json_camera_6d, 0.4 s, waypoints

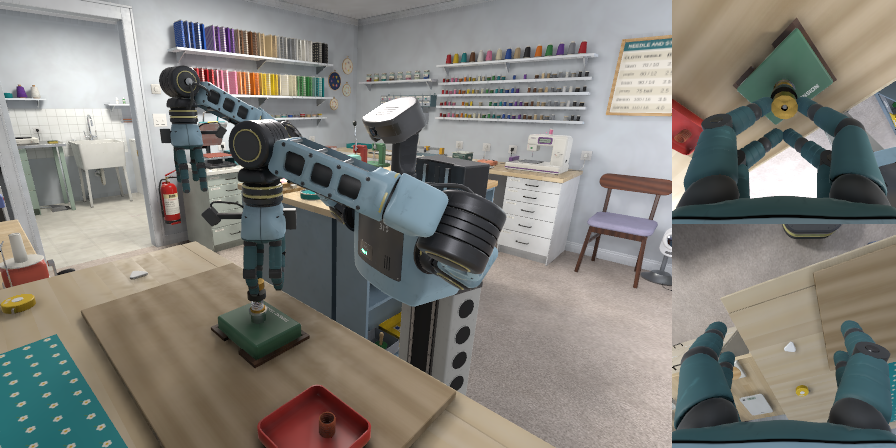R -345 -102 875, -1 95 31, 46 28 -84, 112, tips 19 -66 131, 19 66 131, -19 66 131, -19 -66 131. L -111 94 596, -1 95 31, -5 -31 95, 20, tips 19 19 131, 19 -18 131, -19 -8 127, -19 6 127. Base. Camera 384, 1 -95 -31
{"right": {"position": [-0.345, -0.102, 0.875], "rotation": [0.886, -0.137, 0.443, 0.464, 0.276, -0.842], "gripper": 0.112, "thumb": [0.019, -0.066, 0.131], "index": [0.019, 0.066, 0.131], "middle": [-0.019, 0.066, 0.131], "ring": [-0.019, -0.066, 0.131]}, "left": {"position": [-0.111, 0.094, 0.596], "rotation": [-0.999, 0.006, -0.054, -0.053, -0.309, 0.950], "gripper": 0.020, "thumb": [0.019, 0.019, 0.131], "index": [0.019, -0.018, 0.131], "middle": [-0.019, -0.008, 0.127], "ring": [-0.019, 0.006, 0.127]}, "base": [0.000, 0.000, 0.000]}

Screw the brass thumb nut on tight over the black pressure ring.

{"right": {"position": [-0.345, -0.102, 0.875], "rotation": [0.886, -0.136, 0.444, 0.464, 0.275, -0.842], "gripper": 0.112, "thumb": [0.019, -0.066, 0.131], "index": [0.019, 0.066, 0.131], "middle": [-0.019, 0.066, 0.131], "ring": [-0.019, -0.066, 0.131]}, "left": {"position": [-0.121, 0.100, 0.580], "rotation": [-0.499, -0.272, 0.823, 0.867, -0.148, 0.477], "gripper": 0.005, "thumb": [0.019, 0.013, 0.129], "index": [0.020, -0.005, 0.126], "middle": [-0.019, -0.009, 0.127], "ring": [-0.019, 0.006, 0.128]}, "base": [0.000, 0.000, 0.000]}
